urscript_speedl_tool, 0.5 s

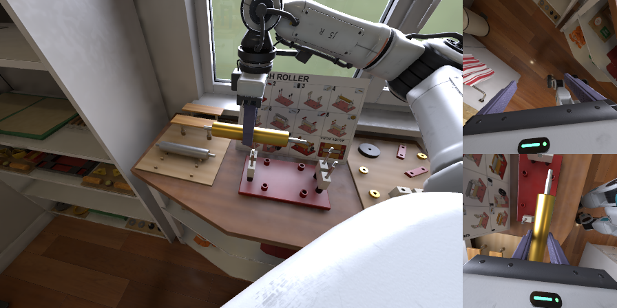R 47 291 362, 0 100 0, -23 0 -97, 39. L -439 298 0, 0 100 0, 80 0 61, 128. Head -30 45. Camera 1361, 0 71 71, 100 0 0

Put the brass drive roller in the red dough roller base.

speedl(in_tool([0.203, -0.052, 0.036, -0.01, 0.00, -0.04]), a=5) # right
rq_move(255) # right
speedl(in_tool([0.000, 0.000, 0.000, 0.00, 0.00, 0.00]), a=5) # left
rq_move(0) # left
set_head([0.00, 0.00])
